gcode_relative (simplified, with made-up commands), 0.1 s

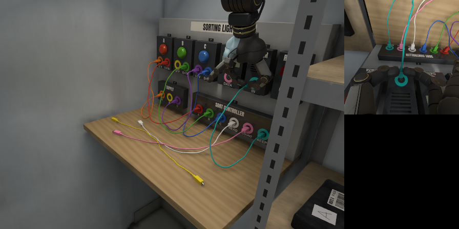R 882 -136 247, 38 4 -92, -10 99 0, 6, tips 0 -17 157, 30 126 156, 0 13 160, -30 126 156. Camera 255 -535 447, 57 71 -40, 79 -62 3

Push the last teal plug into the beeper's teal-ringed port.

G91 G1 X1.6 Y0.7 Z-0.9 A-0.2 B0.1 C0.2 S0.0
